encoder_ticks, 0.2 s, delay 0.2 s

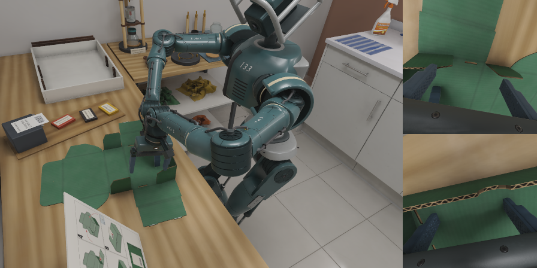R joints 93 3 -117 85 96 -63 70, 426 32 835, 0 0 -100, -17 98 0, 104. L joints 101 45 -112 114 80 -71 -10, 449 184 918, 20 3 -98, 96 17 20, 104. Torso joints 390. Base. Camera 453 849 1614, -19 -75 -64, -98 19 7
3110,2087,715,3020,3141,1326,2842,104,3200,2564,771,3345,2958,1238,1939,104,390,0,0,2048

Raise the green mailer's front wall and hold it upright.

3094,2087,707,3012,3137,1338,2832,104,3190,2565,764,3345,2937,1250,1944,104,389,0,0,2048
